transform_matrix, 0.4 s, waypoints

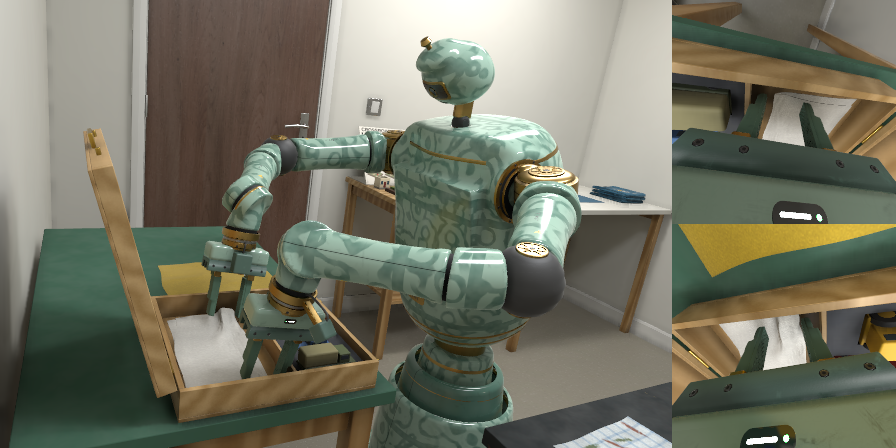R 602 6 32, 18 16 -97, -98 2 -18, 44. L 601 221 32, 17 -15 -97, 98 0 17, 44. Base. Camera 858 867 464, -46 -85 -26, -89 44 12
right matrix: 0.013 -0.984 0.177 0.602 -0.987 0.016 0.161 0.006 -0.161 -0.177 -0.971 0.032; gripper: 0.044
left matrix: 0.026 0.985 0.171 0.601 0.989 0.000 -0.150 0.221 -0.148 0.173 -0.974 0.032; gripper: 0.044
base: 0.000 0.000 0.000

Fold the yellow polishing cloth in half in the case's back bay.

right matrix: 0.014 -0.984 0.178 0.595 -0.987 0.015 0.161 -0.023 -0.161 -0.178 -0.971 0.091
left matrix: 0.025 0.985 0.173 0.594 0.989 0.001 -0.150 0.190 -0.148 0.175 -0.973 0.091
base: 0.000 0.001 0.001
